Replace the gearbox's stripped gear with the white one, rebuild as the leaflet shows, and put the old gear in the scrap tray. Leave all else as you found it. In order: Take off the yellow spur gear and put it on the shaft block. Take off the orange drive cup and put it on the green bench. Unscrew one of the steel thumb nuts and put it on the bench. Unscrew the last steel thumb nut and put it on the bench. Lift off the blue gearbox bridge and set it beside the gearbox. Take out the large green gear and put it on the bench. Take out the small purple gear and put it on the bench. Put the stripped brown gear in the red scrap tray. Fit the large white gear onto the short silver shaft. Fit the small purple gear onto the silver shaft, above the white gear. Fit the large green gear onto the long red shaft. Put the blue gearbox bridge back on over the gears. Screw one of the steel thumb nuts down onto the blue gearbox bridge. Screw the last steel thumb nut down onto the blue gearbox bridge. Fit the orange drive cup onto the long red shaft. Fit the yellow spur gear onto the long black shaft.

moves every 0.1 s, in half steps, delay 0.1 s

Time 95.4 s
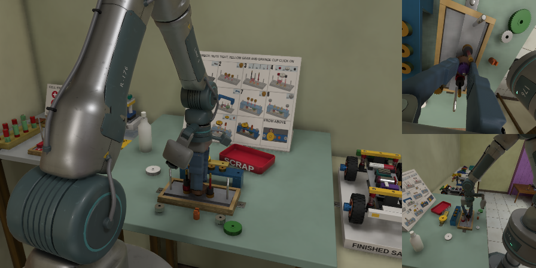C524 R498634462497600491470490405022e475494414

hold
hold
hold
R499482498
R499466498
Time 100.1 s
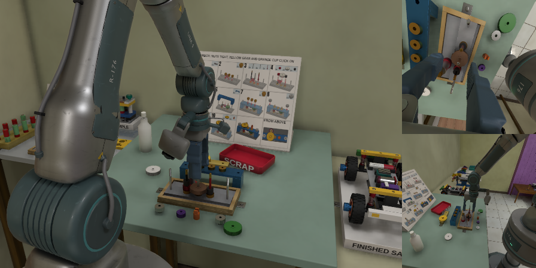C524 R497628459499600497470497405052e473490407

R498542501
R499522498
R497512497
R499504498
hold
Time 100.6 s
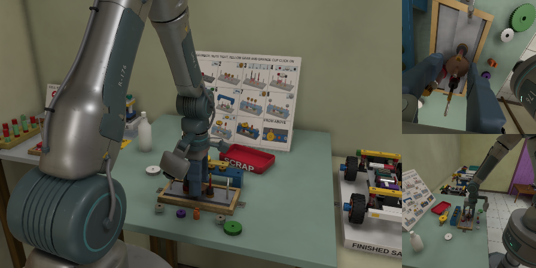C524 R497637460500600498470498405052e475493412

hold
R497498497500500500489
R499498498
hold
hold
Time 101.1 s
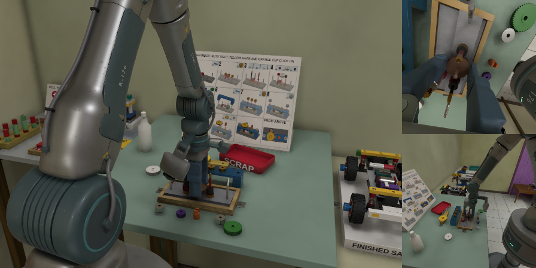C524 R497637460500600498470498405044e475493412

R497496497500500500494
R497496497500500500494
hold
hold
hold
R499482498
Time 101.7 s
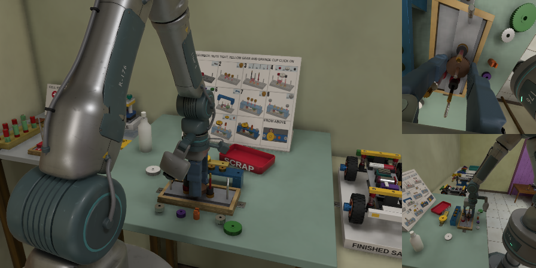C524 R497637460499600498470497405044e475493412

R499464498
R497450497
R497446497
R499444498
R500444500500498500500
